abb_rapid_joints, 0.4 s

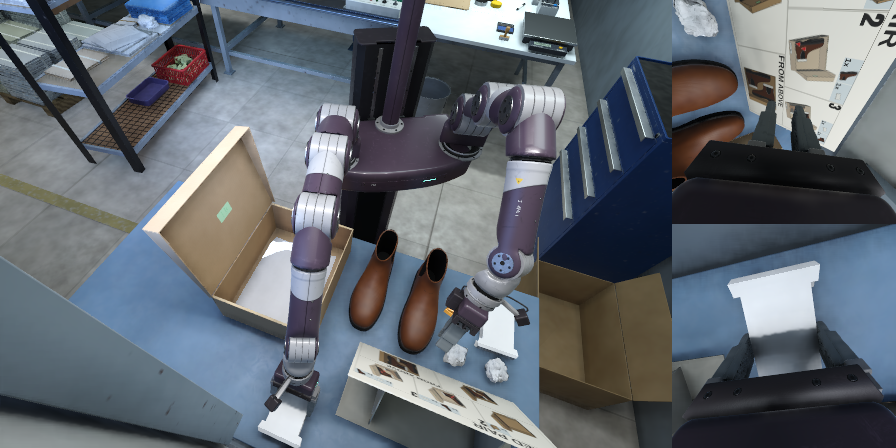R joints 18 77 6 58 -12 19 -156, 620 -383 813, 30 -17 -94, -51 -86 -1, 83. L joints -17 48 1 87 -135 -25 26, 588 -39 1021, 32 -41 -85, 66 -55 51, 25. Torso joints 771. Base. Camera 760 -332 1727, -58 13 -80, 17 99 4
T_ROB_R: MoveAbsJ [17.6,77.4,5.7,58.1,-12.5,19.2,-155.8], vmax, fine, tool0;
T_ROB_R: g_MoveTo 83.5;
T_ROB_L: MoveAbsJ [-16.5,47.5,0.7,87.0,-134.5,-25.3,26.2], vmax, fine, tool0;
T_ROB_L: g_MoveTo 24.6;
Set_torso [771.1];
Set_base [0.0,0.0,0.0];

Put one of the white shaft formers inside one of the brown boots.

T_ROB_R: MoveAbsJ [17.6,70.9,6.0,62.8,-11.6,20.7,-156.7], vmax, fine, tool0;
T_ROB_R: g_MoveTo 82.0;
T_ROB_L: MoveAbsJ [-16.5,47.6,0.7,87.0,-134.6,-25.3,26.3], vmax, fine, tool0;
T_ROB_L: g_MoveTo 54.6;
Set_base [0.2,0.2,0.0];
